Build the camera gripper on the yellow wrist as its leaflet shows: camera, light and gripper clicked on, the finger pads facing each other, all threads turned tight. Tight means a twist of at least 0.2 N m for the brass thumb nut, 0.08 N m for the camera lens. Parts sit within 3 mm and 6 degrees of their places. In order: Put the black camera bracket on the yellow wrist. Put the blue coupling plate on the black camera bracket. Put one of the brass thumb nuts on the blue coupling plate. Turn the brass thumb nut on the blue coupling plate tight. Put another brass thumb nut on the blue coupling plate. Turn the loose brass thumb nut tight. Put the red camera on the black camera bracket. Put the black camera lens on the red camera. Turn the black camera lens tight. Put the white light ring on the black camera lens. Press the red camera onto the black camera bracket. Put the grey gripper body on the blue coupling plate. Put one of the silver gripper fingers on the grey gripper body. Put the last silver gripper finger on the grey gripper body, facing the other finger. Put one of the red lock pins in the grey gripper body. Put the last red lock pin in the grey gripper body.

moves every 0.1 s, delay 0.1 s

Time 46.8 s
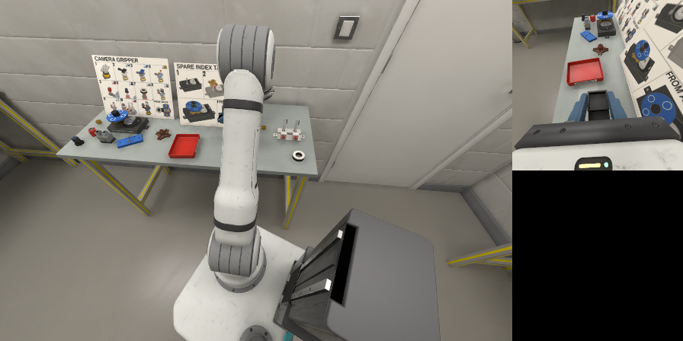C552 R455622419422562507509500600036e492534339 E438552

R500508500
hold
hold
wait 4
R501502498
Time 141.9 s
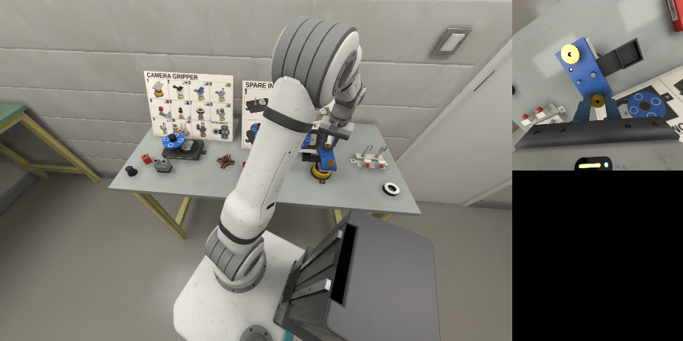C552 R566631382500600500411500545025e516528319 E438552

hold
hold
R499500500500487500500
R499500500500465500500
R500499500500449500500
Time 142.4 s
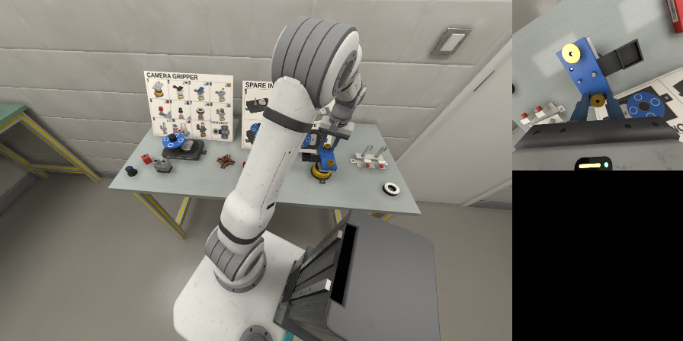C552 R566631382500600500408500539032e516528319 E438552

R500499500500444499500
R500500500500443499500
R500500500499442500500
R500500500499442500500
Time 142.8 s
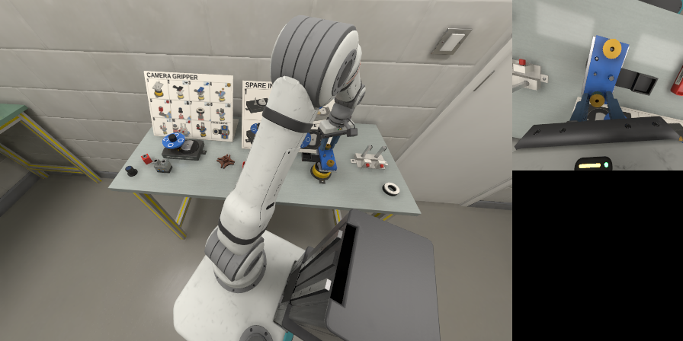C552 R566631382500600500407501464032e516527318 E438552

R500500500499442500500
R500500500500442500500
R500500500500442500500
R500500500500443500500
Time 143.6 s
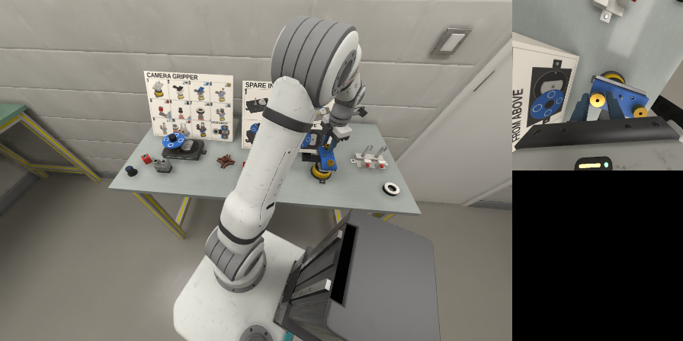C552 R566631382500600500544500410032e516528319 E438552

R500500500499443500500
R499500500499443500500
R500500500499442500500
R500499500500442499500
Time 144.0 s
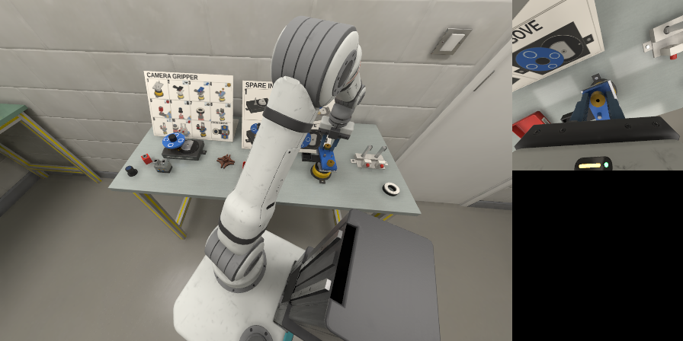C552 R566631382500600500596500472032e516528319 E438552

R500499500500442499500
R500500500500442500500
R500500500499443500500
R500500500499443500500
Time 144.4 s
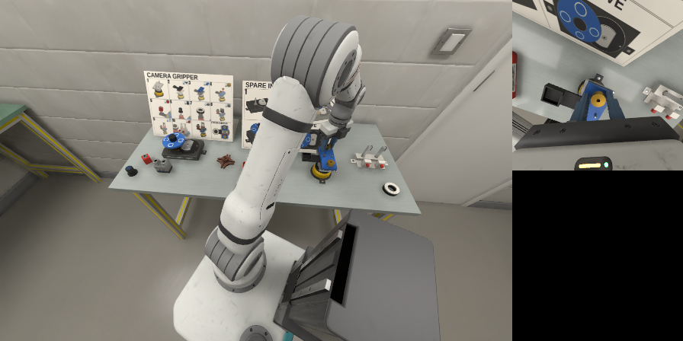C552 R566631382500600500590500544032e516528319 E438552

R500499500500442500500
R500500500500442500500
R500500500500442499500
R499500500500442499500
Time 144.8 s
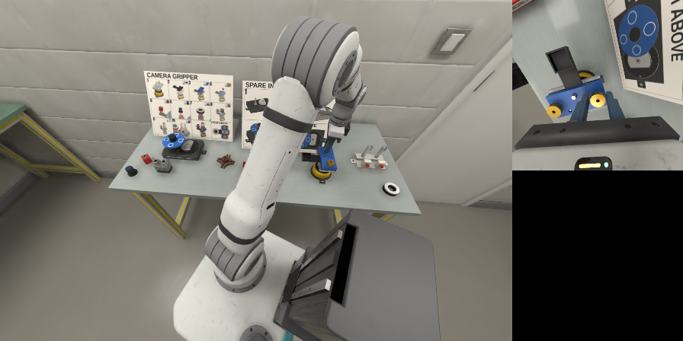C552 R566631382500600500519500598032e516528319 E438552

R500500500500443500500
R500500500500455500500
R500500500500477500500
hold
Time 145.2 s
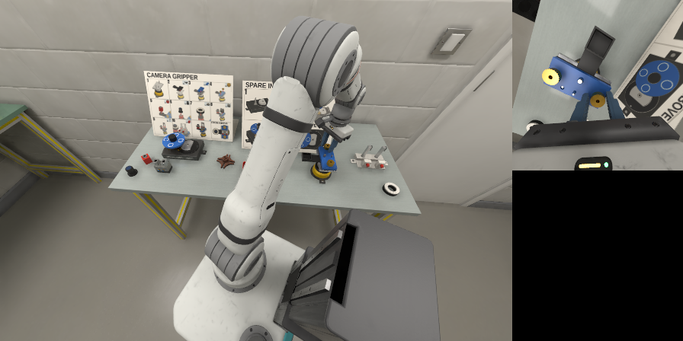C552 R566631382500600500445500583032e516528318 E438552

hold
R500500500500500500487
hold
hold
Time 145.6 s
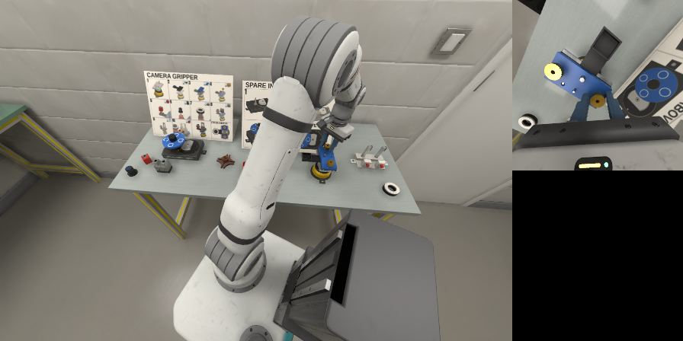C552 R566631382500600500440500580032e516528318 E438552

hold
hold
R500500501500500500492
R500500501500513500500
R500500501500535500500
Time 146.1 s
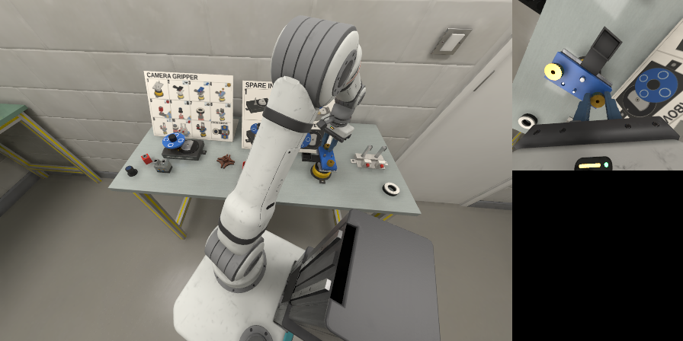C552 R566631382500600500440500580025e516528319 E438552

R500500501500551500500
R500500500500557500500
R500500500501558500500
R500500500501558500500
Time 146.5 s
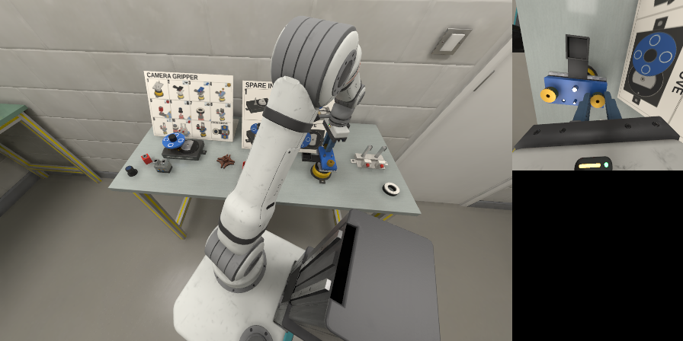C552 R566631382500600500499500600025e516528319 E438552

R500499500500558500500
R500499499500557501500
R500499499501557501500
R500499499501558500500
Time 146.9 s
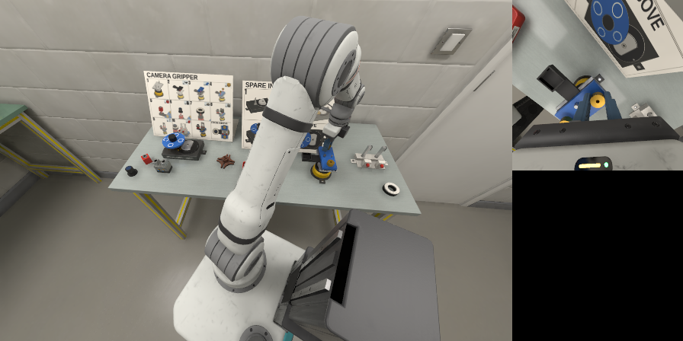C552 R566631382500600500573500569025e516528319 E438552

R500499499500558500500
R500499499500558500500
R499499499500558501500
R499499499501558501500
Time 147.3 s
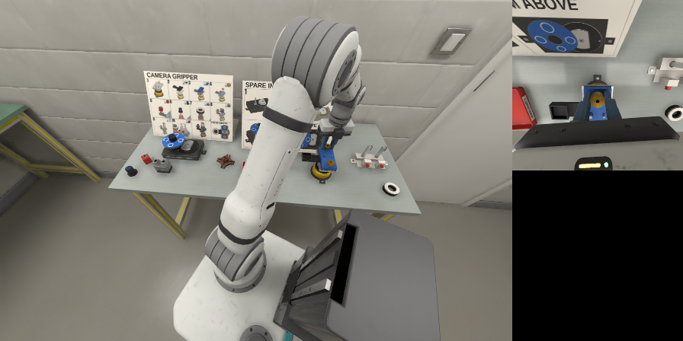C552 R567631382500600500600500492025e516528319 E438552

R499499499501558500500
R499499499500558501500
R499499499500558501500
R499499499501557501500
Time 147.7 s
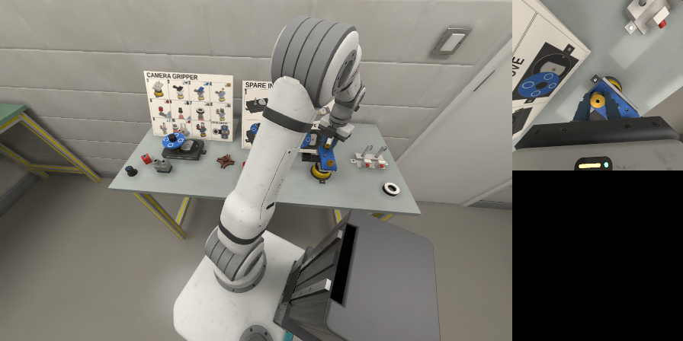C552 R567631382500600500561500421025e516528319 E438552

R499499500501557500500
R499499500501558500500
R499499500501558501500
R499499500501558501500
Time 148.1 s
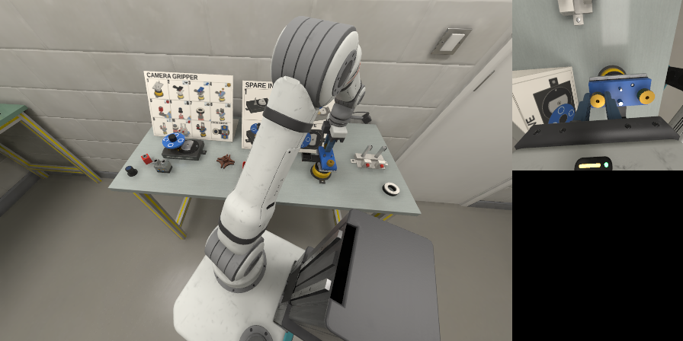C552 R567631382500600500494500400025e516528319 E438552

R499499500501558500500
R499499500501558500500
R499499501501558500500
R499499501501558500500
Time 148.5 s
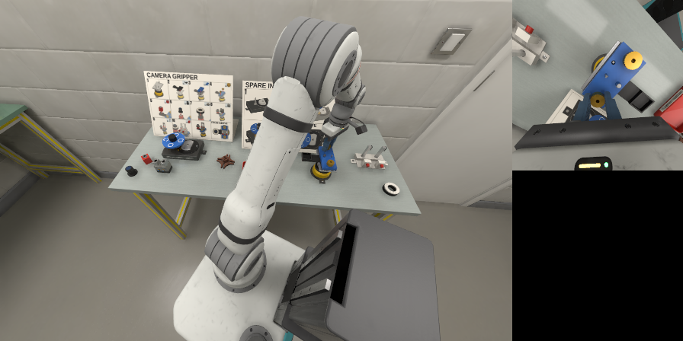C552 R567631382500600499416499446025e516528319 E438552

R499499501501557500500
R499499501501557500500
R499499501501545500500
R500499501501524500500
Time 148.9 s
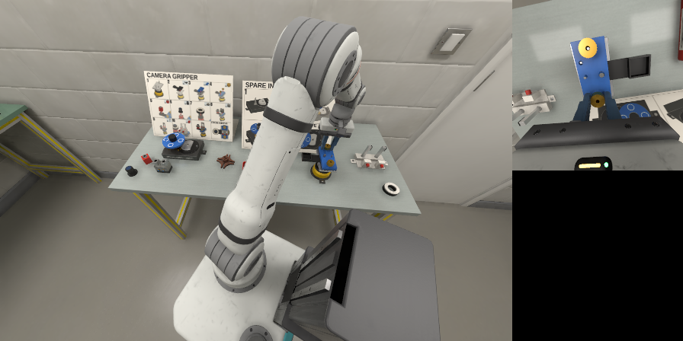C552 R566631382500600499401500516025e516528319 E438552

hold
hold
hold
R500499501500500499510
R500499501500500499507
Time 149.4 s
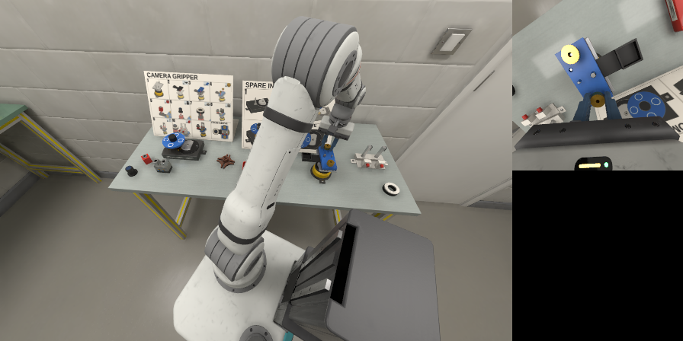C552 R566631382500600500411500546025e516528319 E438552

hold
R500499500501499500500
hold
hold
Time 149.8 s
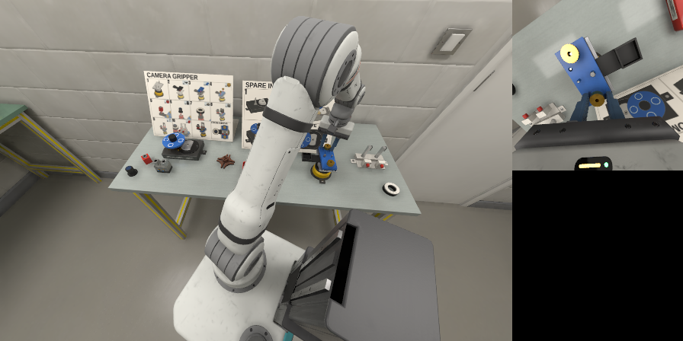C552 R566631382500600500411500545032e516528319 E438552

R499500500499488500500
R499500500499466500500
R500500500500449500500
R500500500500443500500
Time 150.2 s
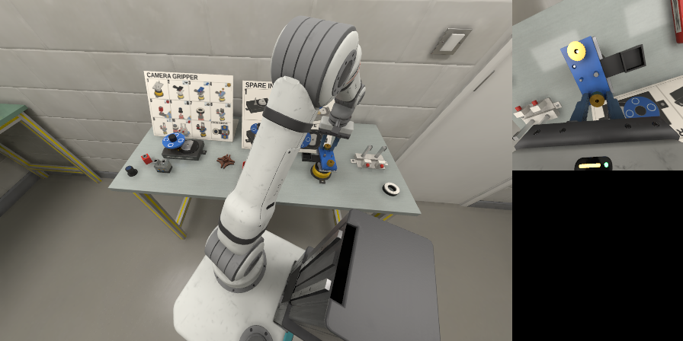C552 R566631382500600500403500525032e516528319 E438552

R500500500500442500500
R500500500500442499500
R500500500500442499500
R500499500499442500500
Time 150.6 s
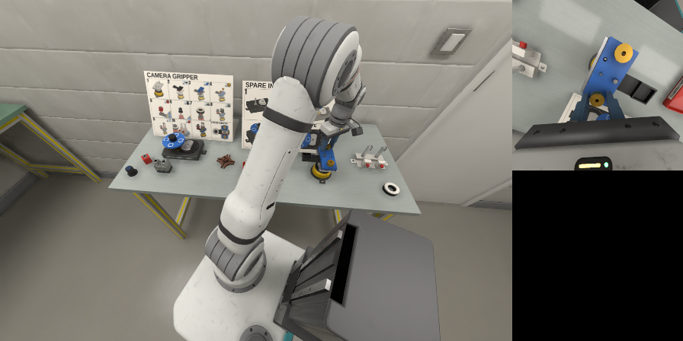C552 R566631382500600500411500455032e516528318 E438552

R500500500499443500500
R500500500499443500500
R500500500500442500500
R500499501500442500500
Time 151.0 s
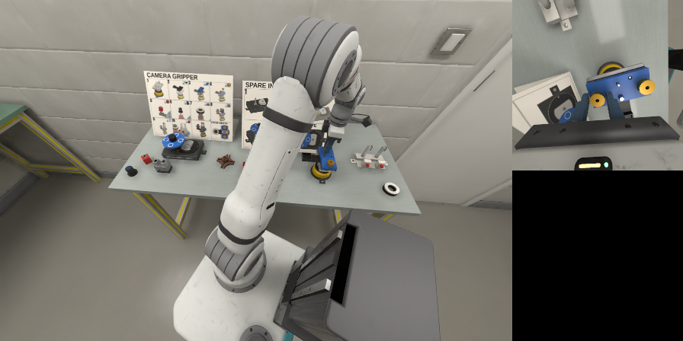C552 R566631382500600500483500401032e516528319 E438552

R500500500500442500500
R500500500499442499500
R500500500499443499500
R500500500499443500500
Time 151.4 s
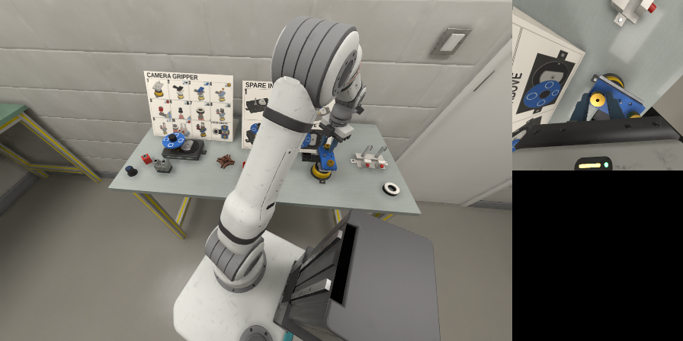C552 R566631382500600500562500422032e516528319 E438552

R500500500500442500500
R500500500500442500500
R500499500500442500500
R500499500499442499500
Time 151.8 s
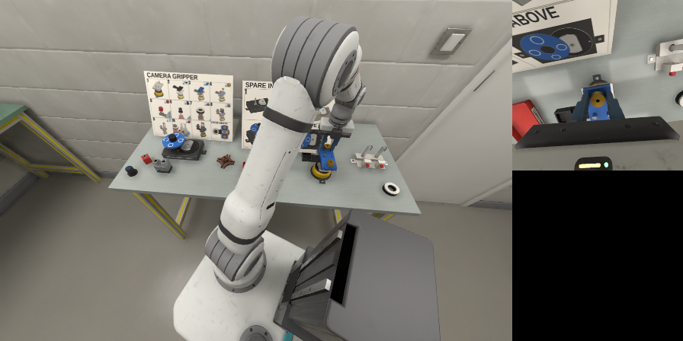C552 R566631382500600500600500493032e516528319 E438552

R500500500500443499500
R499500500500443500500
R500500500499442500500
R500500500499442499500
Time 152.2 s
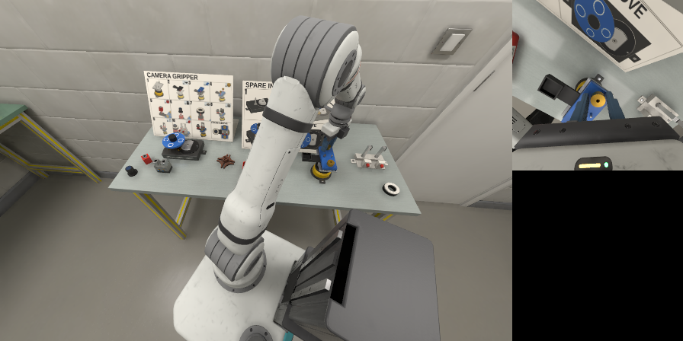C552 R566631382500600500573500569032e516528319 E438552

R500500500500442500500
R500499500500442500500
R500500500500443500500
R500500500500443499500
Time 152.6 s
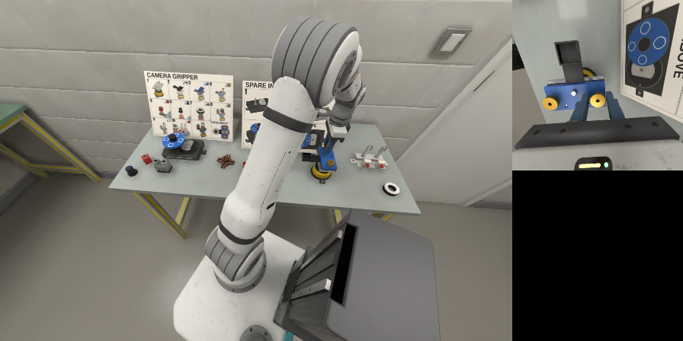C552 R566631382500600500498500600032e516528319 E438552

R500500500500455500500
R500499500500477500500
R500500500500493500500
hold
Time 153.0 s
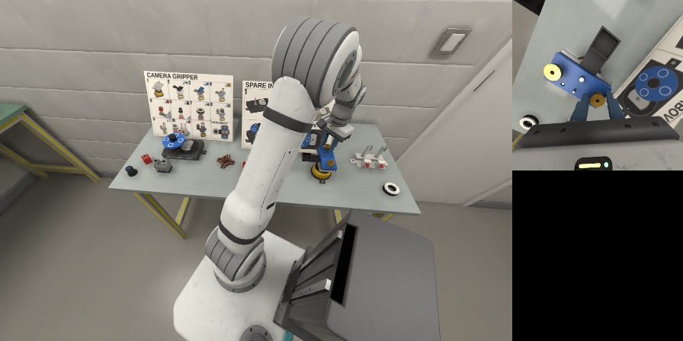C552 R566631382500600500442500581032e516528319 E438552

R500500500500500500487
hold
hold
hold
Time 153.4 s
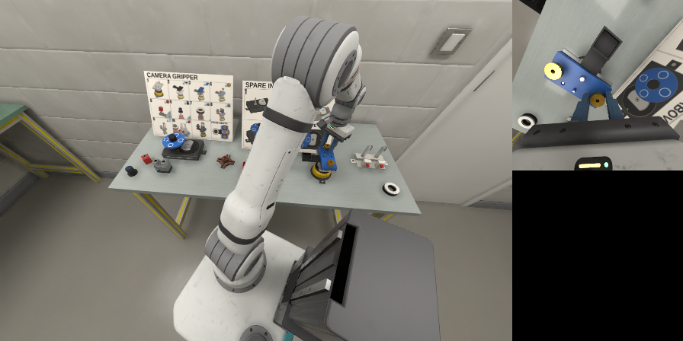C552 R566631382500600500440500580025e516528319 E438552

hold
R500500500500501500492
R500500500500513500500
R500500500500535500500
R500500500500551500500
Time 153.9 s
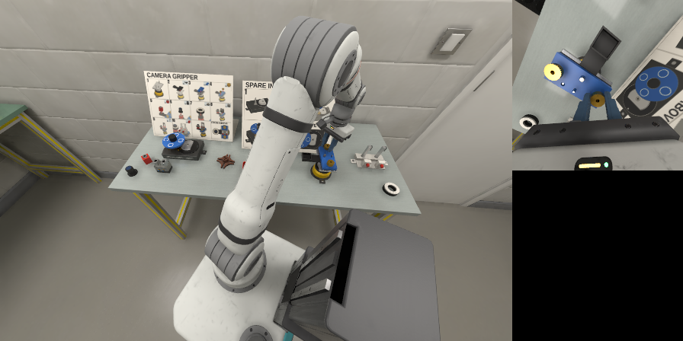C552 R566631382500600500445500584025e516528319 E438552

R500500500500556500500
R500500500501557500500
R500500500501558500500
R500500500501558500500
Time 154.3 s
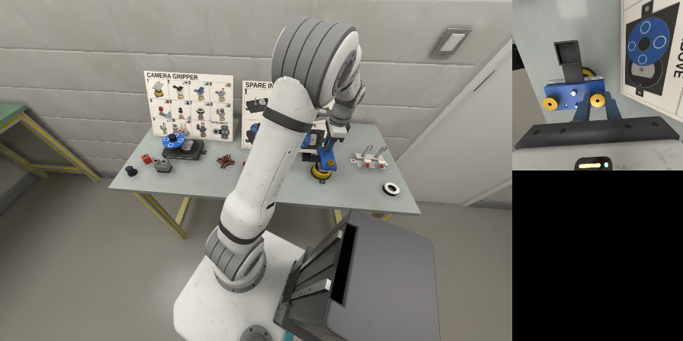C552 R566631382500600500508500600025e516528319 E438552

R500500500501558501500
R500500500501558501500
R500499500501558500500
R500499500500558500500
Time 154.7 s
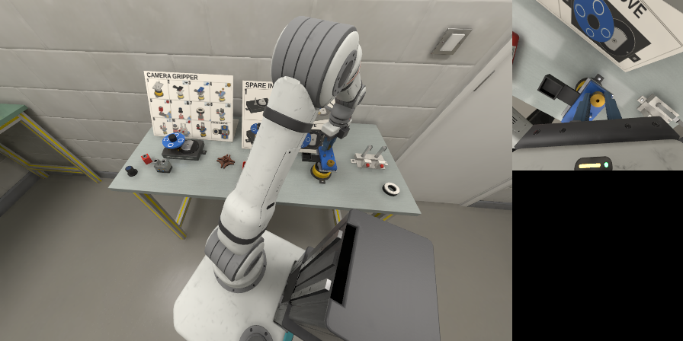C552 R566631382500600500586500552025e516528319 E438552

R499499500500558500500
R499499500500557500500
R499499500501557500500
R499499500501558500500
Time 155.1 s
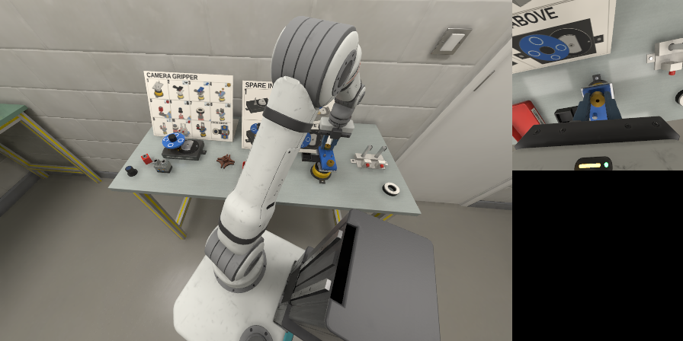C552 R566631382500600500596500472025e516528319 E438552

R499499500501558500500
R499499500501558501500
R499499500501558501500
R499499500501558501500
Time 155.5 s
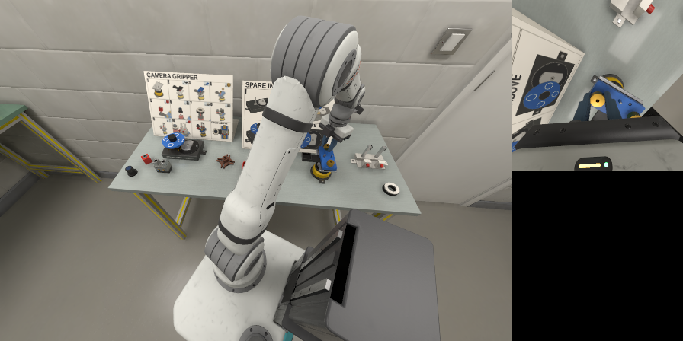C552 R567631382501600500544500410025e516528319 E438552

R499499500501557501500
R499499500501557501500
R499499500501558500500
R499499500501558500500
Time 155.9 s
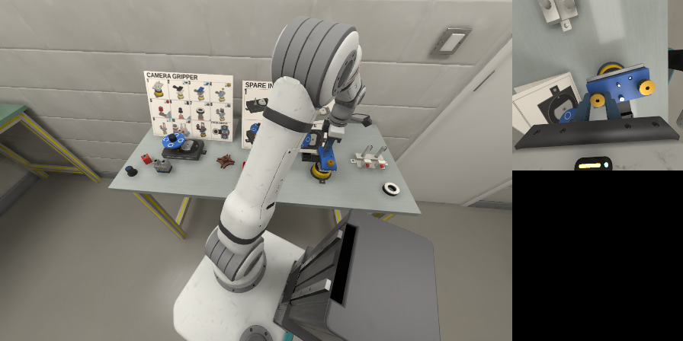C552 R567631382500600500463500407025e516528319 E438552

R499499500501558500500
R499499500501558500500
R499499500501558500500
R499499500501558500500
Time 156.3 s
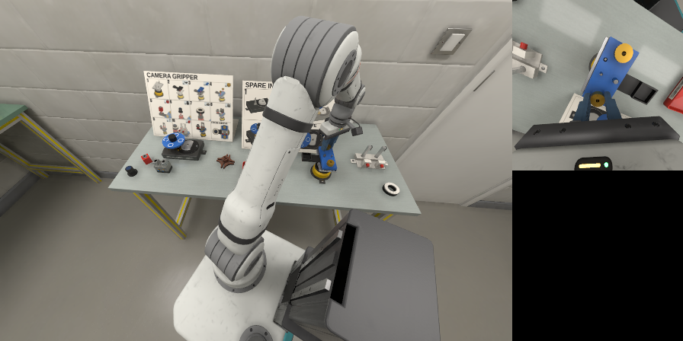C552 R566631382500600500406500465025e516528319 E438552

R499499500501558500500
R499499500501545500500
R499499500500523500500
hold
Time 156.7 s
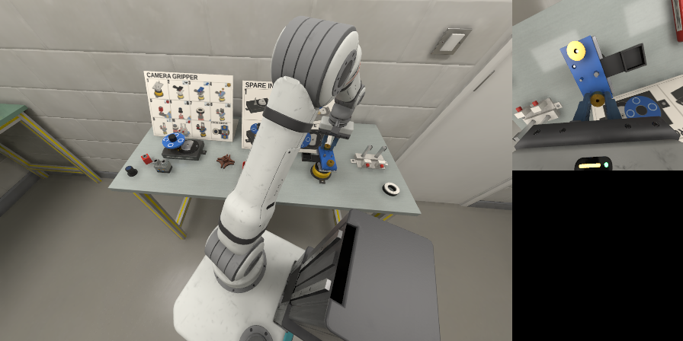C552 R566631382500600500406500535025e516528319 E438552

hold
hold
R499499500500499500510
R499499500500499500507
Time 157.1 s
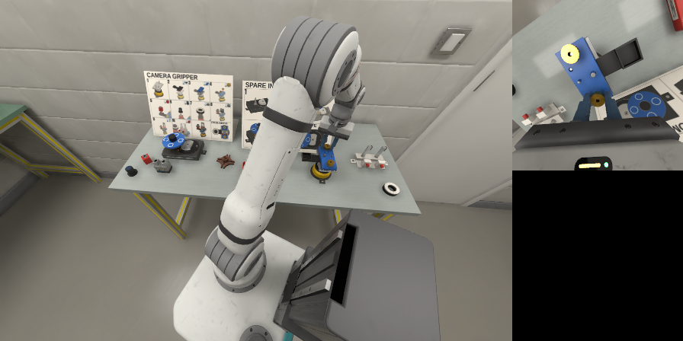C552 R566631382500600500411500546025e516528319 E438552

hold
R500500500500500500500
R501500500500488500500
R500500500500466500500
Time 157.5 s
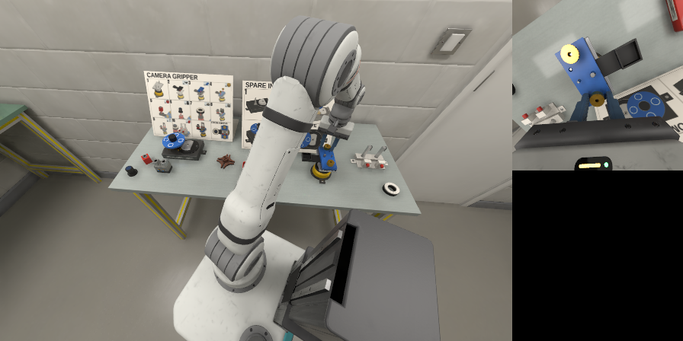C552 R566631382500600500410500544032e516528319 E438552

R500500500500449500500
R500500500500443500500
R500499500499442500500
R500499500499442500500
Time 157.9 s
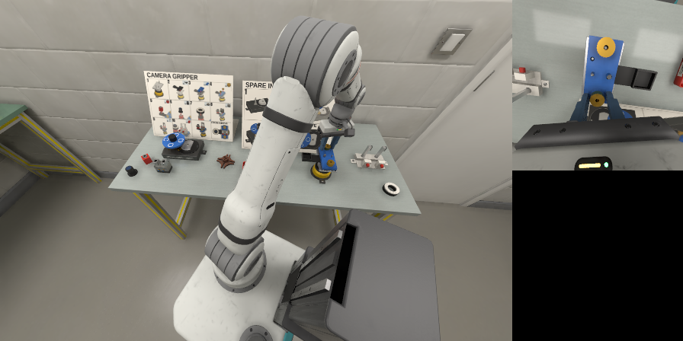C552 R566631382500600500403500475032e516528319 E438552

R500500500500442500500
R500500500500442500500
R500500500500442500500
R500500500500442499500
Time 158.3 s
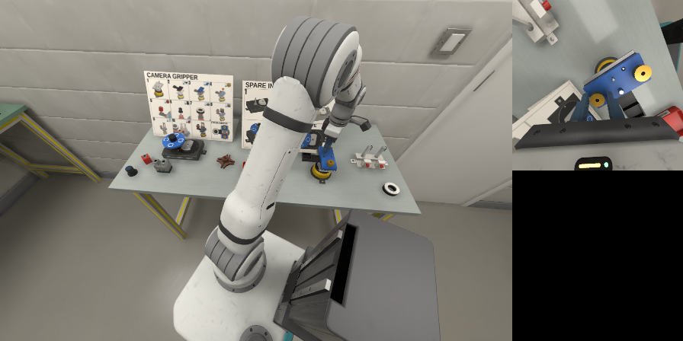C552 R566631382500600500454500411032e516528319 E438552

R500500500500443499500
R500499500499443500500
R499500500499442500500
R500500500499442500500
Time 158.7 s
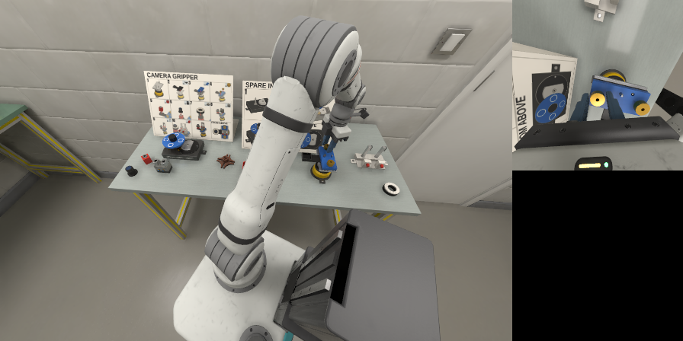C552 R566631382500600500535500406032e516528319 E438552

R500500500500442500500
R500500500500442500500
R500500500500443499500
R500499500499443499500
